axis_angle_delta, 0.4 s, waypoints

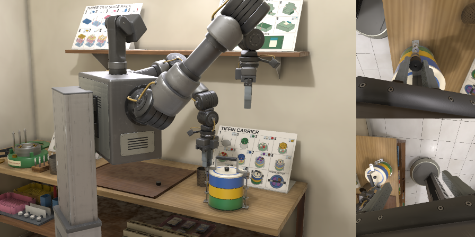R 414 -263 515, 0 0 -100, -64 -77 0, 110. L 500 115 183, 0 0 -100, 94 35 0, 25. Camera -431 -1314 715, 47 86 -19, 88 -48 0

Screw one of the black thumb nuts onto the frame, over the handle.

right position: 0.0 0.0 0.0
left position: 0.0 0.0 0.0; rotation: 0.00 0.00 -1.00 52.8; gripper: 0.0
